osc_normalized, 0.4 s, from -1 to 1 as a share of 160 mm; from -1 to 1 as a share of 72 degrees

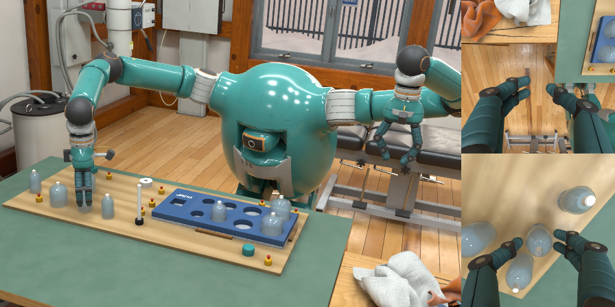R 602 -336 51, 0 0 -100, 79 61 0, 48, tips 0 -33 145, 12 32 147, -12 32 147. L 372 418 243, 1 0 -100, 0 -100 0, 24, tips 0 21 146, 12 -20 147, -12 -20 147. Base. Camera 1638 483 690, -87 -34 -36, -39 92 6

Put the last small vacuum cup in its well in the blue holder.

[0.000, 0.000, 0.000, 0.000, 0.000, 0.000, 0.44, 0.000, 0.049, -0.003, 0.000, -0.048, -0.003, 0.000, -0.047, -0.003, 0.000, 0.000, 0.000, 0.000, 0.000, 0.000, 0.60, 0.000, 0.000, 0.000, 0.000, 0.000, 0.000, 0.000, 0.000, 0.000, 0.000, 0.000, 0.000]
